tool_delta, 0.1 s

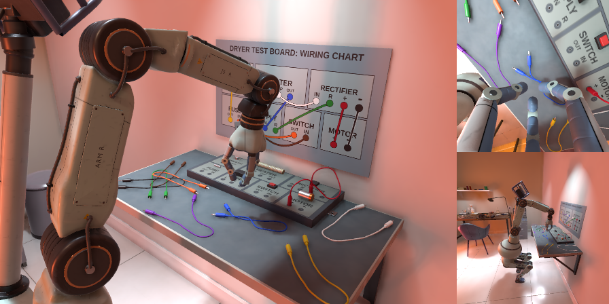R 38 388 806, -15 99 4, 96 15 -23, 22, tips 0 -19 147, 17 10 147, -16 9 146. Base. Camera 505, 0 36 93, 100 -1 0

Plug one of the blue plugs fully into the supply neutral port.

R481475533504499502499t500500500i500500500m499500500
